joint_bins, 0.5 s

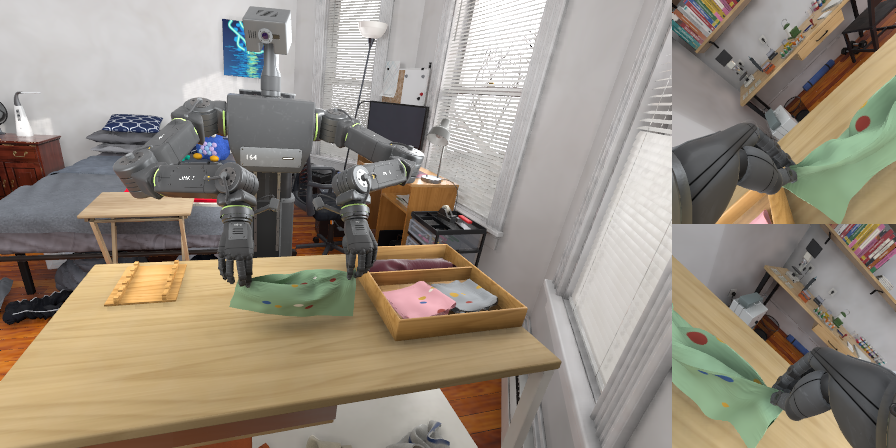R joints 64 27 -67 90 36 -78 57, 616 -87 129, 0 -1 -100, 100 0 0, 0, tips 16 35 103, 19 47 107, 7 44 105, -11 39 102, -23 40 92. L joints 74 36 -81 92 45 -69 60, 618 140 131, 0 1 -100, -100 0 0, 0, tips 14 -35 104, 18 -45 106, 3 -42 105, -11 -39 103, -23 -40 92. Torso joints 727. Base. Camera 1226 -85 499, -89 26 -37, 25 96 8

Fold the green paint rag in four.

129 126 127 127 127 127 129 0 128 128 128 128 128 128 128 128 128 128 128 128 128 128 128 128 130 128 128 129 129 127 0 128 128 128 128 128 128 128 128 128 128 128 128 128 128 128 128 128 137 128
